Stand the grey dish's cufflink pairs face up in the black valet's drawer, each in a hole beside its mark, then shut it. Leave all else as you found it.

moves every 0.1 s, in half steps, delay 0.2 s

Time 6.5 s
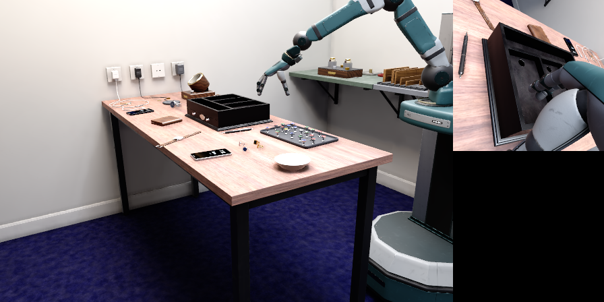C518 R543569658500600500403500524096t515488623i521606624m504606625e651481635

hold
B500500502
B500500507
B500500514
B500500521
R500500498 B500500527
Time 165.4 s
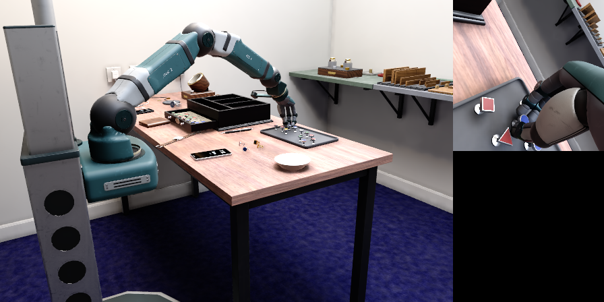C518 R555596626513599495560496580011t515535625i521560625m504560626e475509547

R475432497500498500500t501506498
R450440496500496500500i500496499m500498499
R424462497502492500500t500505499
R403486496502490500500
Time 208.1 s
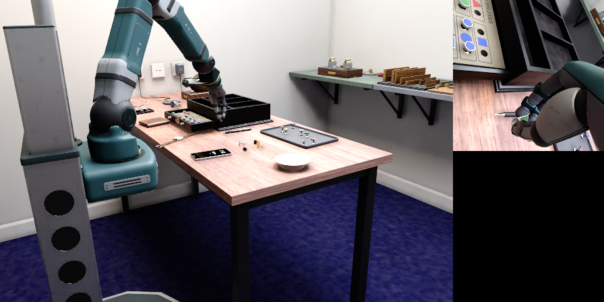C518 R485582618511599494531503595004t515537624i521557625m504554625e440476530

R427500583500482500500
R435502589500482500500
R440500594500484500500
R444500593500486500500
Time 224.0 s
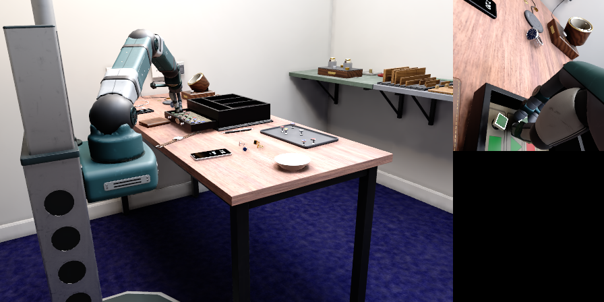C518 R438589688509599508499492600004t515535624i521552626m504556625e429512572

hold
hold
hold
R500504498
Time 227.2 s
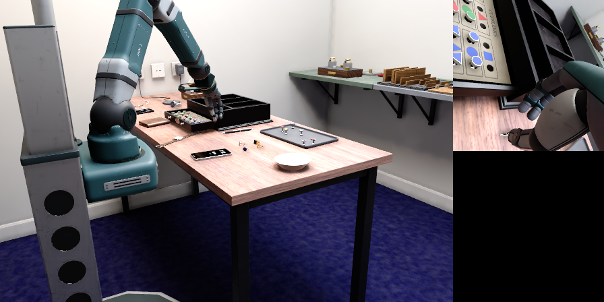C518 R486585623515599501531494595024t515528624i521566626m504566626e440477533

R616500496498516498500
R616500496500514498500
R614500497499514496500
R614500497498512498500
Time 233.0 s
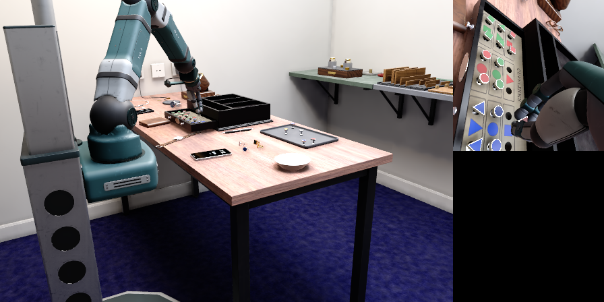C518 R463582649518598502505497600003t515536625i521554625m504555626e435484546

R466514583502492500500
R485524554
R501530524
R508520507
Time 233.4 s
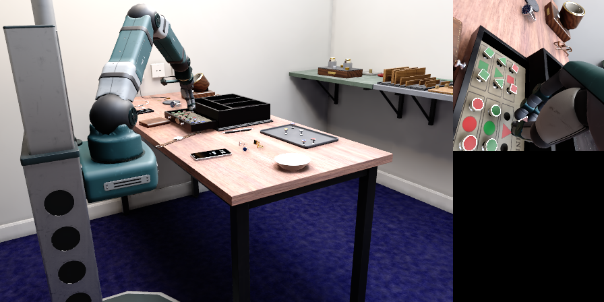C518 R454583669518598503497498600003t515536625i521554625m504555626e434496559

R502508502
hold
hold
hold
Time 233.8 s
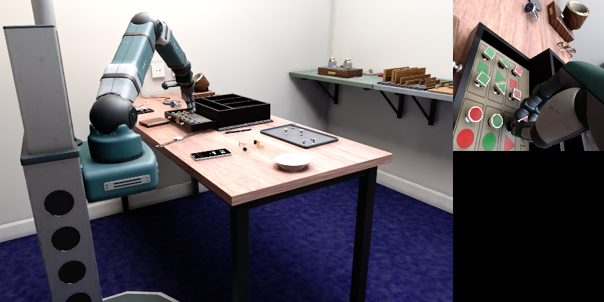C518 R455588672518598503497497600003t515536625i521554625m504555626e434500563

R500502498
R499506496
R500510498
R500510500
hold
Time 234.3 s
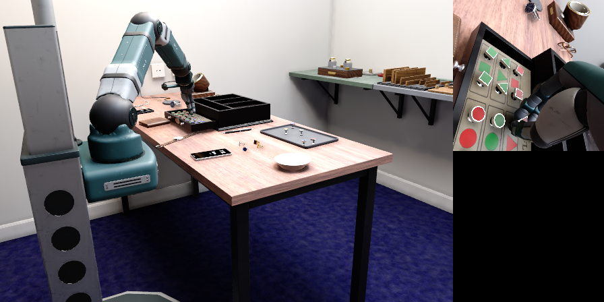C518 R454589672518598503497497600003t515536625i521554625m504555626e434500563

hold
hold
R500504498
R500508498t500505498i500498499
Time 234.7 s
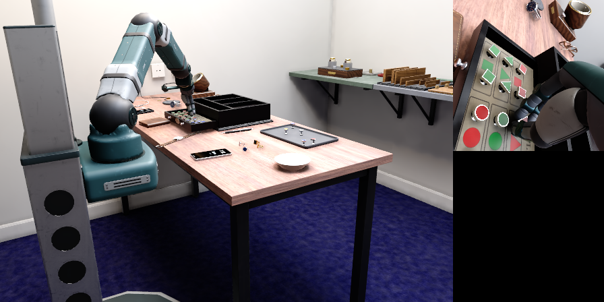C518 R454590672518598503497497600003t515536625i521554625m504555626e434500563

R500508500t500502500i500499500m500499500
Rt500499500i500501500m500501500
Rt500497500i500504500m500503500
Rt500495500i500506500m500505500
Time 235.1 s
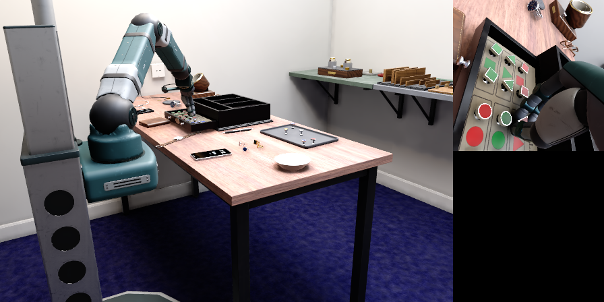C518 R454591672518598504497497600003t515536625i522553625m504555626e435501564

Ri500505500
Rt500496500m500503500
Rt500496500i500502500
R500496498t500494500i500505500m500504499
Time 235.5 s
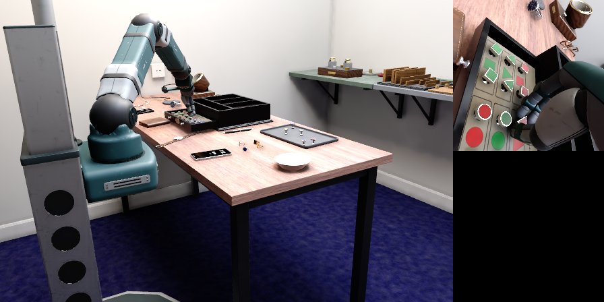C518 R454591672518598504497497600011t515533624i522558625m504560626e435501564

R496476493i500506500
R498456482t500499500i500504500
R514464450500504500500t500502500i500501500m500501500
R534484417500508500500
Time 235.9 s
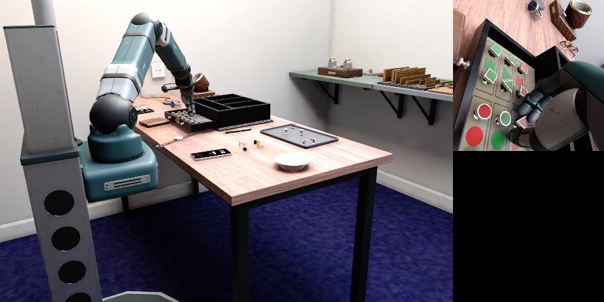C518 R454589671518598503497497600020t515528624i522563625m504563625e434499563

R543496401500510500500t500502500
R546500398500510500500
R546500398500512498500m500499500
R548500398498512500500
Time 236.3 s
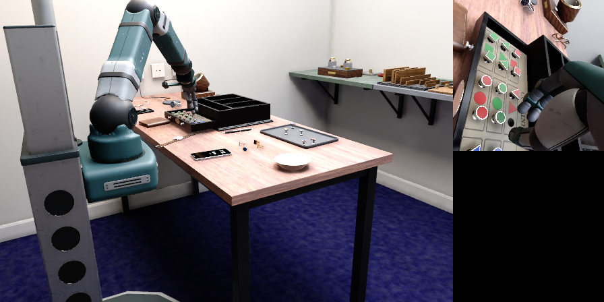C518 R459584656518598503501496600020t515529624i522564625m504564625e435488552

R551500400498514500500
R558502404498516498500
R570500412498518498500
R580500422498520498500
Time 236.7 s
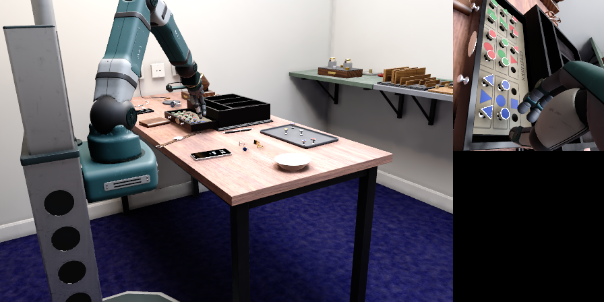C518 R469585635519598502511496599019t515530624i522564625m504563625e436479539

R592500434498520498500
R600500442498522498500
R604500448498522498500
R606500449500522498500
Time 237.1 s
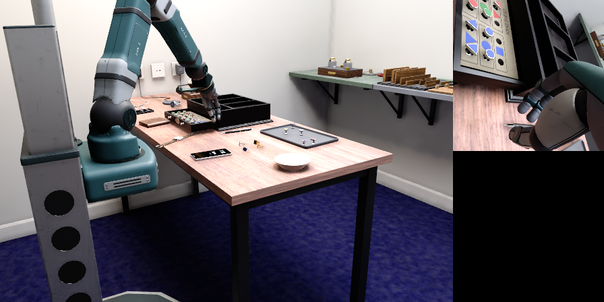C518 R484585618520598498524497597018t515530624i522564625m504563625e439476531

R606502449500522498500
R606502449498522498500
R606500451498520498500
R604500450500520498500
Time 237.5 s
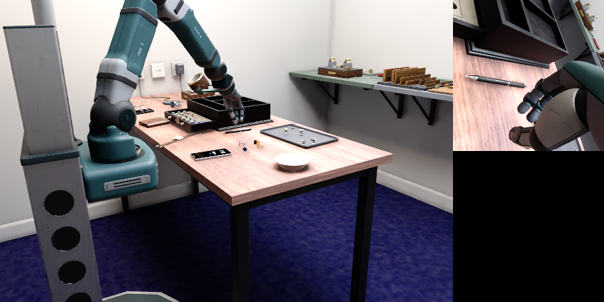C518 R506585607519598495540497592018t515530624i522564625m504563625e446477528

R604500450500520498500
R604500450500520498500
R606500449500518498500
R604500448500518498500
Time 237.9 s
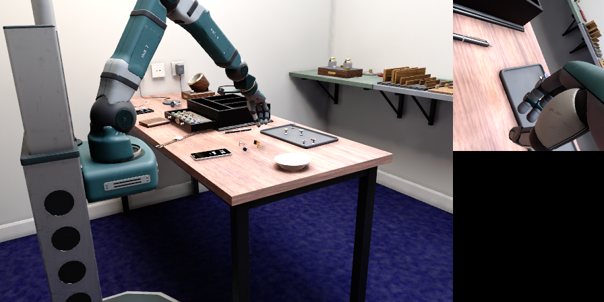C518 R527585597519598491553498585018t515530624i522564625m504563625e454480527

R604500450500518498500
R602500450498516498500
R598504451498514498500
R589510455500514498500
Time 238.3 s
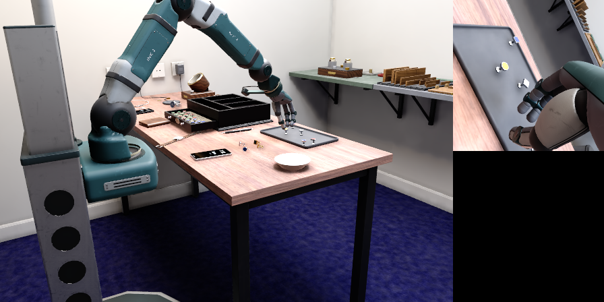C518 R549585586518598488564498576018t515530624i522564625m504563625e464484526

R559522469
R530530486500504498500
R511522494
hold
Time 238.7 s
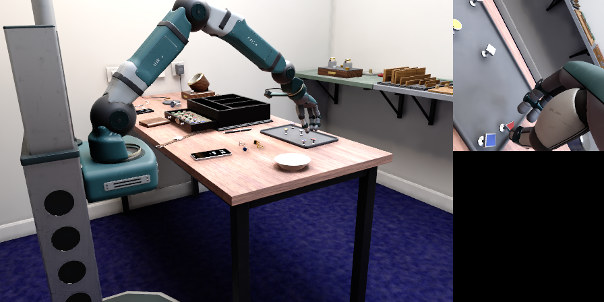C518 R567588578516598486571498570018t515530624i522564625m504563625e474491526

hold
hold
hold
R501512504
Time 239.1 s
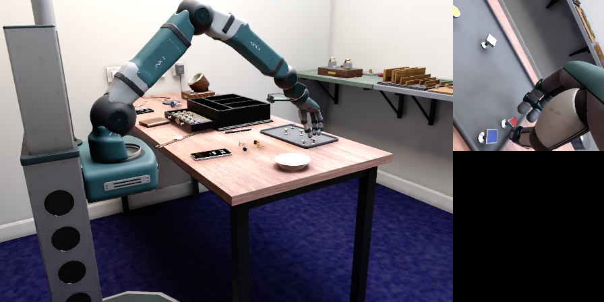C518 R568591577517597486571498570018t515530624i522564625m504563625e475493526

R503522505
R503524504
R502520500
R500512500
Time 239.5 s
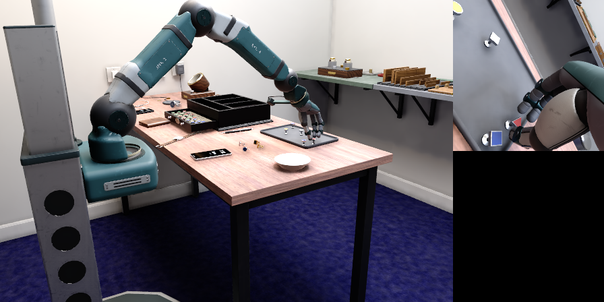C518 R569594578517598486571498570018t515530624i522564625m504563625e476494527

hold
hold
Rt500505500i500497500m500495500
hold
Ri500496500m500495500
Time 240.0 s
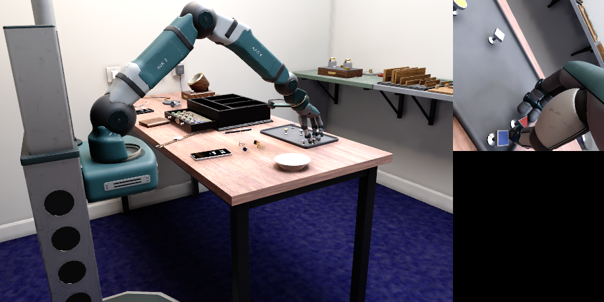C518 R569596578517598486571498570018t515530624i522564625m504563625e477495527

Rt500504500i500496500m500495500
Rt500504500m500495500
Rt500504500i500496500m500495500
Rt500499500i500496500m500495500
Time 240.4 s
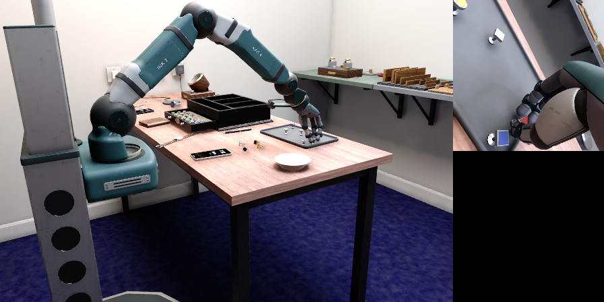C518 R569596578517598486571498570008t515535624i522560625m504557625e477495527

Rt500503499i499499500m501499499
hold
Rt500506499i500499500m501499499
hold
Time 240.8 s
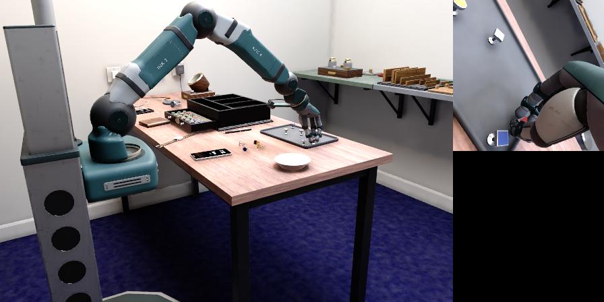C518 R569596578517598486571498570005t516535625i521557625m504553626e477495527

hold
hold
R500472500t499505499i499497499m500497499
R496446501500500500500t500507498i499496498m500496499
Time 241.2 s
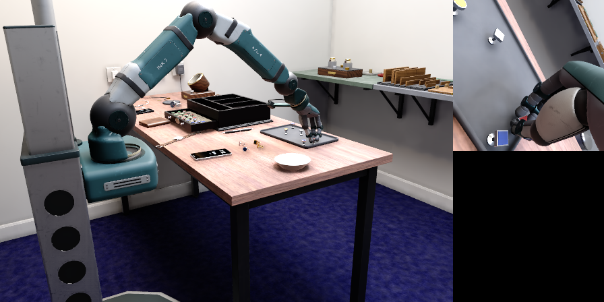C518 R569596578517598486571498570004t516537625i522558626m504555626e477495527

R476434511500496500500i499495498
R452440522500494500500t500508497m500496498
R427462533500490500500m500496498
R409486541500486502500t499506498i500496499
